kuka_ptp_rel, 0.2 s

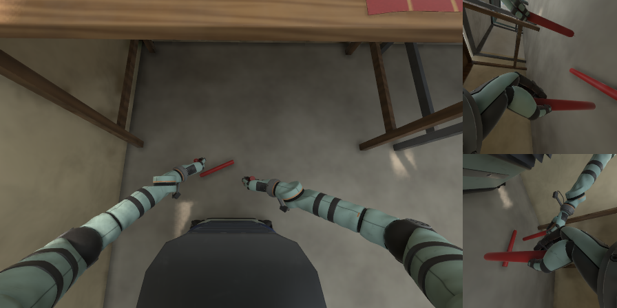R joints 37 36 -65 76 -34 2 24, 394 -82 240, 41 13 -90, 0 99 14, 17, tips 13 24 105, 18 54 105, 4 54 105. L joints 33 25 -43 58 -19 6 -2, 473 149 207, 49 8 -87, -30 95 -8, 14, tips 13 -25 104, 18 -50 104, 3 -53 106. Torso joints 5. Base. Head 0 46. Camera 321 -1 1016, 23 0 -97, 0 -100 0

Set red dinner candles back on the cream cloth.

R: PTP_REL {A1 0.15, A2 -0.12, A3 -0.05, A4 -0.36, A5 0.03, A6 0.24, A7 0.03}
R: GRIP(1.8)
L: PTP_REL {A1 0.25, A2 -0.10, A3 -0.15, A4 -0.45, A5 0.04, A6 0.15, A7 0.08}
L: GRIP(0.3)
L: SET_thumb({thumb_x -1.4, thumb_y 0.5, thumb_z 0.9})
L: SET_middle({middle_x 0.0, middle_y 1.2, middle_z -0.1})
SET_base({forward -14.0, left -1.5, turn_left -0.13})
